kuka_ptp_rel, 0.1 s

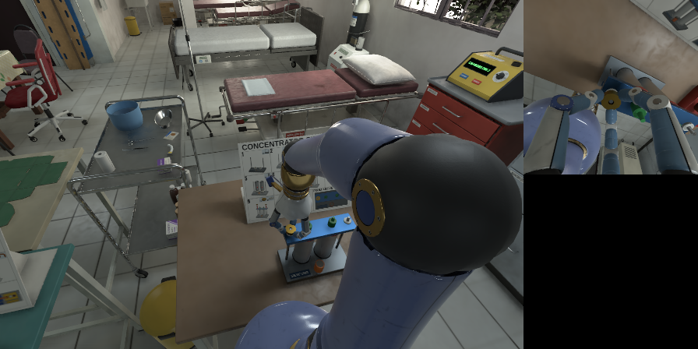R joints 28 2 22 128 -1 51 89, 373 -31 197, -1 0 -100, -7 -100 0, 25, tips 0 -20 146, 18 11 146, -17 11 146. Torso joints 581. Base. Camera 21 132 760, 71 -16 -69, -23 -97 0

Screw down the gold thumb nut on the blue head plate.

GRIP(25.8)
SET_index({index_x 1.4, index_y 1.0, index_z 0.1})
